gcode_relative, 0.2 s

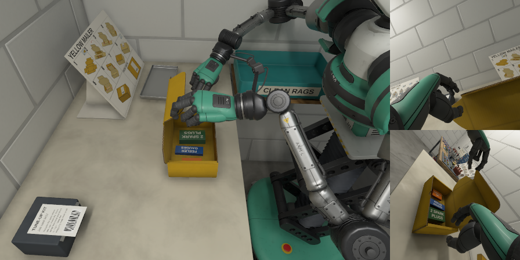R 496 -103 124, 33 8 -94, 38 90 21, 32, tips 15 23 124, 23 70 125, 6 70 126, -10 40 66, -22 39 59. L 532 140 250, 60 -23 -76, -80 -19 -57, 32, tips 15 -23 125, 24 -70 126, 6 -70 125, -10 -41 66, -21 -39 59. Base. Camera 493 626 670, 2 -72 -69, -100 -4 2

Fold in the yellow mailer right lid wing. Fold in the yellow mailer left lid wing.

T1 G91 G1 X11.2 Y-9.8 Z14.3 A6.0 B5.5 C-8.3 S32.4
T2 G91 G1 X7.2 Y29.8 Z-4.5 A-7.8 B7.8 C-0.9 S32.3
